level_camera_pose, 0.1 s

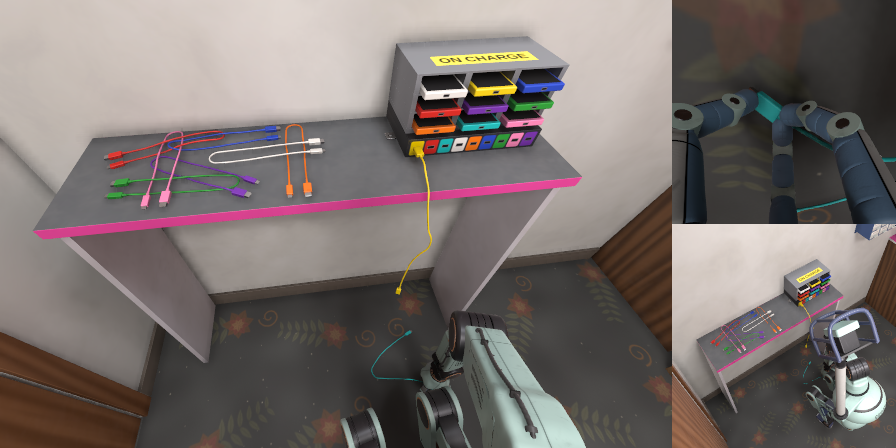R 337 1229 262, -1 100 -1, -93 0 36, 13, tips 0 -33 147, 6 1 144, -5 1 144. Base. Head -15 50. Camera 1253, 0 77 64, 100 0 0
R584807316499600499407500536013t500500500i500500500m500500500 B500500500 E500500

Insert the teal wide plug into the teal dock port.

R584807315499600499407500536010t500503500i492499497m508498496
